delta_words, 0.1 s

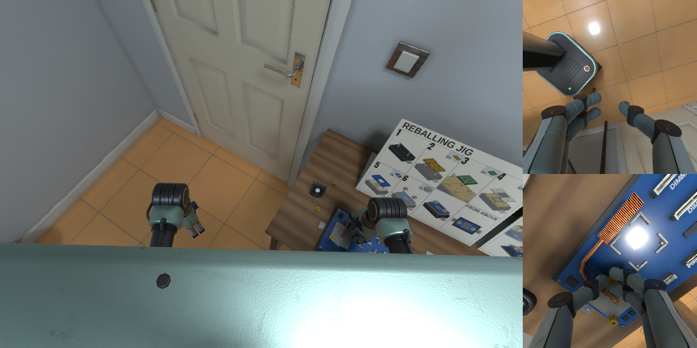R 313 825 183, 0 100 1, 23 1 -97, 1, tips 0 -11 145, 12 8 146, -12 6 145. L -225 790 198, -3 100 -3, -62 1 78, 24, tips 0 21 145, 12 -20 147, -12 -20 146. Base. Camera 872, 0 90 43, 100 0 0

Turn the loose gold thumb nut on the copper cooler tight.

R left 2 up 3 near 3 tipaway 0 open 6t500496500i500507501m500509501 L right 0 tipaway 0 open 1t500500500i500500500m500500500 B500500500
